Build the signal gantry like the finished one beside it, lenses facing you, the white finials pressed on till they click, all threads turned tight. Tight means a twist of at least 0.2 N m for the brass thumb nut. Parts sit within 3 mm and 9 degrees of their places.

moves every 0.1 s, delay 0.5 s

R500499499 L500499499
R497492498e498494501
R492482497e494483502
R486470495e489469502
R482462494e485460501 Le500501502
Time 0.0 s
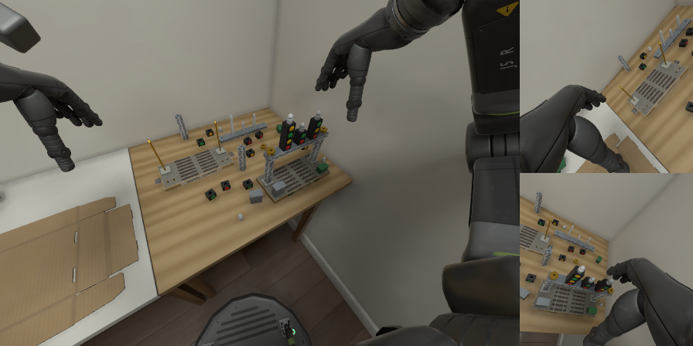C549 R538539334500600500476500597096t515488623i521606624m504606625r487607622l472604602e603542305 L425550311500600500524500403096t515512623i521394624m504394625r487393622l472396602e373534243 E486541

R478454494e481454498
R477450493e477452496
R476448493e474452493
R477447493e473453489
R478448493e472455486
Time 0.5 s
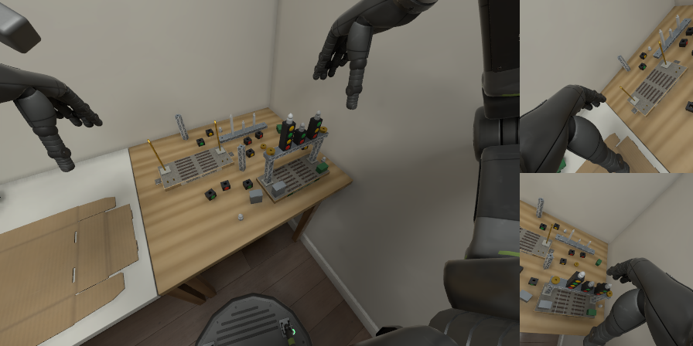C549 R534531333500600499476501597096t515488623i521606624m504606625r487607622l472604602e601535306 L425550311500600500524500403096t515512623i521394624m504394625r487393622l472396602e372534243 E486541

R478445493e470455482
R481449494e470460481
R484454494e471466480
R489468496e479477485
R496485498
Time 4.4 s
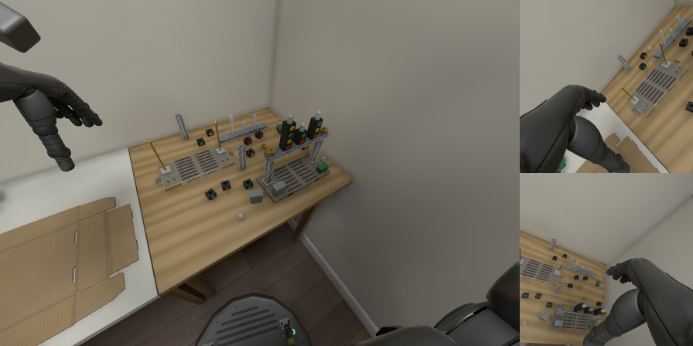C549 R511484327496600499473500596096t515488623i521606624m504606625r487607622l472604602e579483280 L425550311500600500524500403096t515512623i521394624m504394625r487393622l472396602e373534243 E486541

R476500491496494517500e508503499
R474498490495494519500e509503499
R474497489494494521500e510504499
R475495487492494522500e510504499
R477493487491495523500e510505499
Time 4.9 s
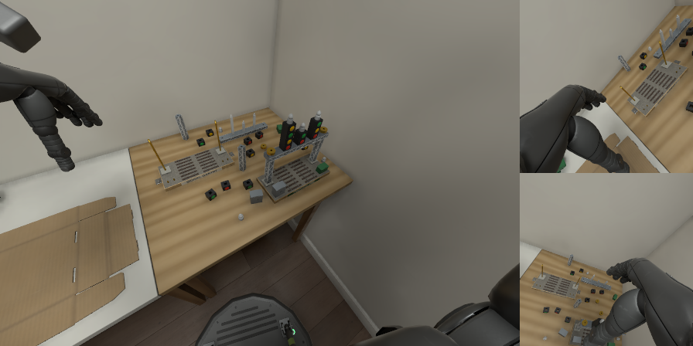C549 R501486326479598496465496594096t515488623i521606624m504606625r487607622l472604602e581484280 L425550311500600500524500403096t515512623i521394624m504394625r487393622l472396602e373534243 E486541

R478489487489497525500e511504498
R481486489487498527500e511504498
R484483490485499529500e512505498
R489481494484501529500e512506499
R492478498482503530500e511505498
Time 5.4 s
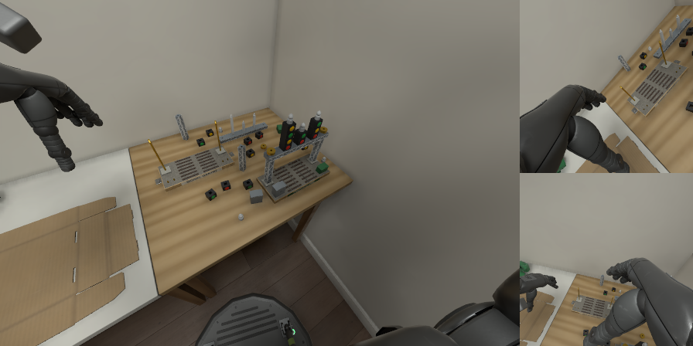C549 R486485320449585483457492590096t515488623i521606624m504606625r487607622l472604602e585485279 L425550311500600500524500403096t515512623i521394624m504394625r487393622l472396602e373534243 E486541

R497476504480504531500e511505498
R502476509479506532500e510505498
R507475513477508532500e509504497
R510476517476510532500
R512476521474511533500
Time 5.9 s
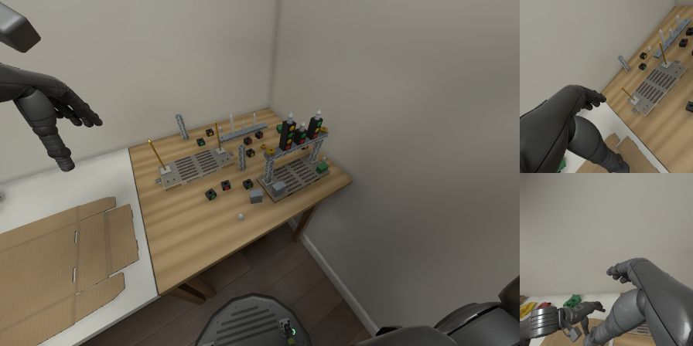C549 R475477315418546466458493591096t515488623i521606624m504606625r487607622l472604602e591487279 L425550311500600500524500403096t515512623i521394624m504394625r487393622l472396602e373534243 E486541

R513477523472511534500e496496497
R513478523470512534500e491493498
R511481523467512535500e484488497
R508484521464511539500e475483496
R504489517461509543500e467481495
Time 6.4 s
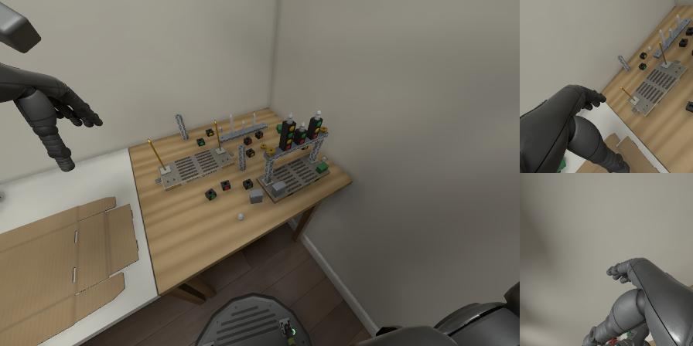C549 R475462321406483471469509595096t515488623i521606624m504606625r487607622l472604602e595489277 L425550311500600500524500403096t515512623i521394624m504394625r487393622l472396602e373534243 E486541

R499497512459508545500e461481495
R496506506460507545500e459482494
R496515501460507546500e459485494
R498523497462508547500e462488495
R502528494464510547500e467492496
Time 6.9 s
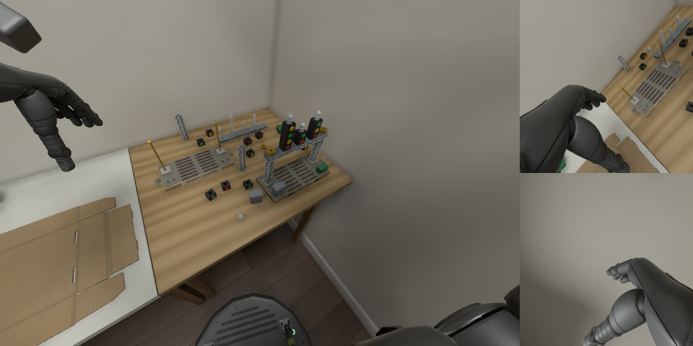C549 R482451335434427515472544585096t515488623i521606624m504606625r487607622l472604602e589485276 L425550311500600500524500403096t515512623i521394624m504394625r487393622l472396602e373534243 E486541

R506529493466511545500e475495497
R511529492468513544500e482498499
R516527492470515544500e489499501
R519525491472516544500e495500503
R521521492474517543500e501502504
